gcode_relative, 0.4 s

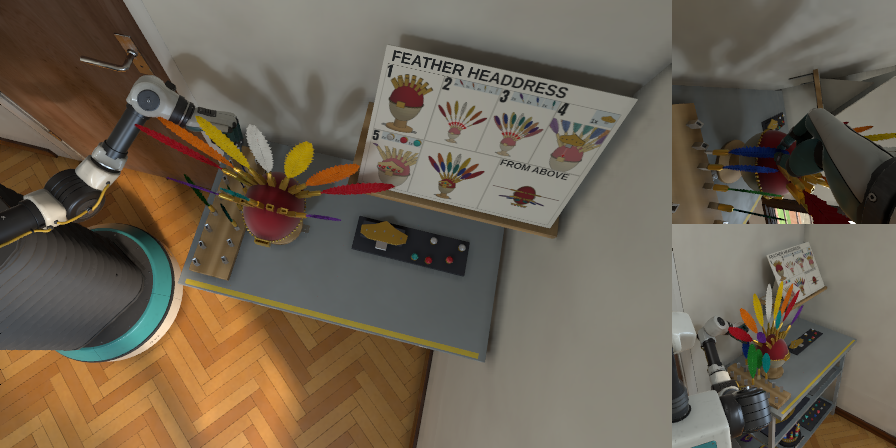R 641 -350 229, -16 -57 -81, 88 -45 14, 0, tips 15 38 124, 17 51 125, 7 45 62, -10 42 56, -22 42 51. Base. Camera 468 -832 1171, 21 19 -96, 69 -72 1

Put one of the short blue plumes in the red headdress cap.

G91 G1 X0.1 Y1.6 Z0.5
M100 (base) 0.0 -0.5 0.0
